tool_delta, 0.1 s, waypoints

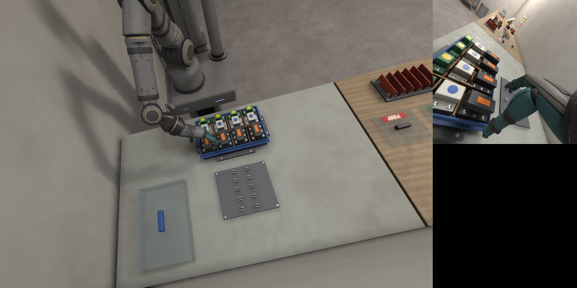R -160 660 365, 9 100 -3, 97 -10 -21, 81, tips 13 -9 104, 18 88 105, 3 88 105. Base. Camera 773, -15 87 46, 99 17 0

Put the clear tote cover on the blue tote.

R431481498503497530500t500499500i500500500m500501500 B500499500
